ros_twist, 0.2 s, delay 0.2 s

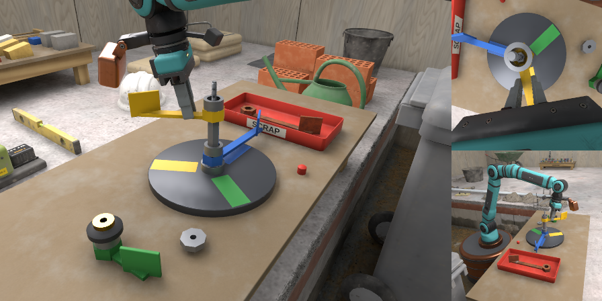R 789 -122 353, -18 -13 -97, -59 81 0, 20. Base. Camera 346 300 618, 55 -67 -50, -76 -65 3

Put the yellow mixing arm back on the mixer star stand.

twist: {linear: {x: 0.001, y: 0.000, z: -0.088}, angular: {x: 0.00, y: 0.00, z: 0.00}}
gripper: {position: 0.000}
cmd_vel: {linear: {x: 0.000, y: 0.000}, angular: {z: 0.00}}
